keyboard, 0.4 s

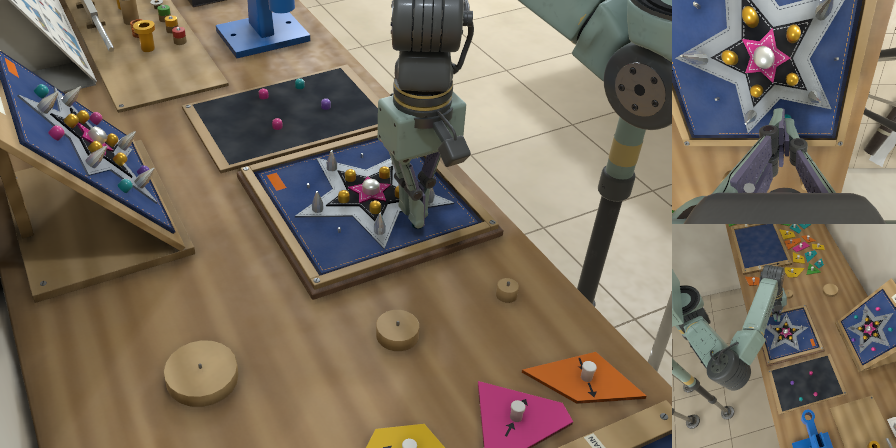R 86 641 780, 0 100 0, 91 0 41, 0. Base. Camera 681, -1 65 76, 100 2 0

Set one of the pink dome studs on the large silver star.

> a8 r25 w11 z21
